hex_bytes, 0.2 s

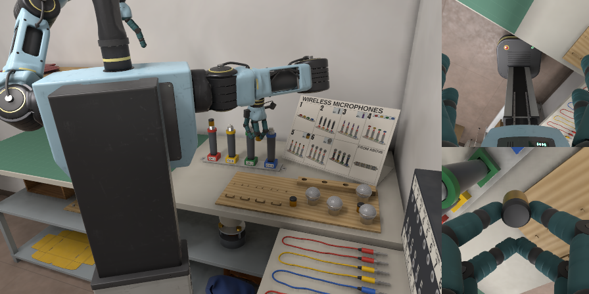R 107 486 1195, -5 99 11, 48 12 -87, 18, tips 18 -16 130, 19 18 131, -19 6 126, -19 -5 126. L -342 103 1157, 0 100 0, 99 0 14, 112, tips 19 66 131, 19 -66 131, -19 -66 131, -19 66 131. Base. Camera 1441, -3 40 91, 100 6 0

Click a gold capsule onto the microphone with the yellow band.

77460670A87280B806F8C800800800800800800800800800800800800800800800800800800000800800800800800800800800800800800800800800800
